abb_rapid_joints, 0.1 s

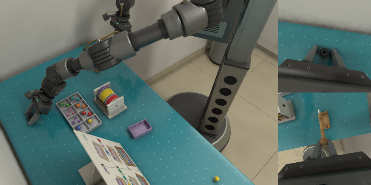R joints 85 -12 -95 81 -70 -14 -57, 474 159 913, 16 27 -95, 85 -52 0, 22. L joints 71 38 -114 38 -30 -25 -32, 692 646 795, 46 58 -67, 78 -62 0, 49. Torso joints 756. Base. Camera 24 1030 1692, 23 -59 -77, -94 -35 0
T_ROB_R: MoveAbsJ [85.1,-12.3,-95.3,81.3,-69.6,-14.2,-57.3], vmax, fine, tool0;
T_ROB_R: g_MoveTo 21.5;
T_ROB_L: MoveAbsJ [70.5,37.7,-114.3,37.5,-30.3,-24.8,-31.6], vmax, fine, tool0;
T_ROB_L: g_MoveTo 49.5;
Set_torso [756.0];
Set_base [0.0,0.0,0.0];

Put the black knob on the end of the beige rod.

T_ROB_R: g_MoveTo 0.3;
T_ROB_L: MoveAbsJ [70.4,37.6,-114.2,37.1,-30.2,-24.5,-31.7], vmax, fine, tool0;
T_ROB_L: g_MoveTo 9.4;
